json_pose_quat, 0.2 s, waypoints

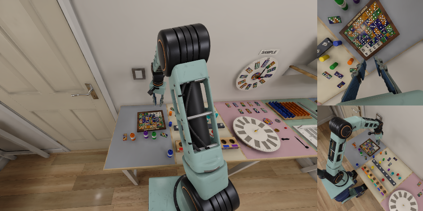R 564 105 961, 7 0 -100, 35 94 2, 31. Base. Head -3 45. Camera 1 131 1499, 71 -4 -71, -5 -100 0
{"arm": {"position": [0.564, 0.105, 0.961], "rotation": [0.037, 0.180, 0.983, 0.005], "gripper": 0.031}, "base": [0.000, 0.000, 0.000], "head": [-0.053, 0.785]}

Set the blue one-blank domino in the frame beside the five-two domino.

{"arm": {"position": [0.579, 0.043, 0.968], "rotation": [0.032, 0.307, 0.951, 0.008]}}
